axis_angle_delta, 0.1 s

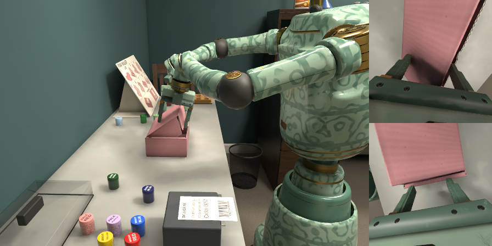R 566 -118 860, 1 38 -93, 100 -4 0, 69. L 563 30 882, 23 0 -97, -97 2 -23, 85. Base. Camera 493 957 1207, 3 -94 -33, -100 -2 -1

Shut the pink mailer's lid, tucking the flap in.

right position: 0.8 -0.3 2.1; gripper: 2.9
left position: 0.0 0.1 -0.5; rotation: 0.02 1.00 -0.01 1.5; gripper: 8.8
base: 0.0 0.0 0.0
